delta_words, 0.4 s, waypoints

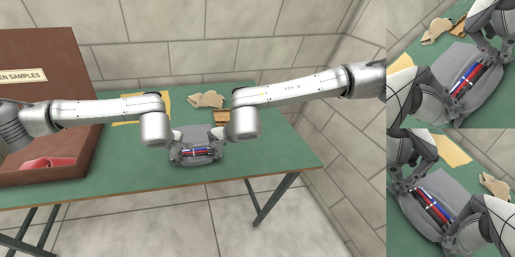R 83 516 404, 1 99 -11, -39 10 92, 0, tips 17 43 135, 21 53 135, 6 50 135, -11 46 60. L -59 515 388, 1 99 -11, -16 -11 -98, 0, tips 18 -45 134, 27 -49 134, 7 -53 136, -11 -47 60. Base. Camera 1371, 0 69 73, 100 0 0

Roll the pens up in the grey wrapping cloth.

R up 9 away 16 tipnear 8 tipright 1t504531486i500486493m498486492r500500500 L left 3 up 9 away 14 tipnear 9 tipright 1 open 1t504470486i493510494m497515491r500500500 B500500500
